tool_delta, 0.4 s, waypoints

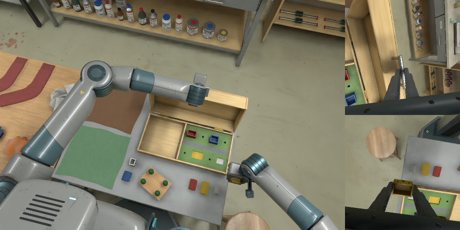R 281 1090 172, -1 100 0, -97 -1 25, 55. L 125 970 568, 16 79 59, 20 -61 77, 12. Base. Camera 1265, 0 92 40, 100 0 0

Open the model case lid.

R501500500500500500495 L501500500499501499516 B500500500
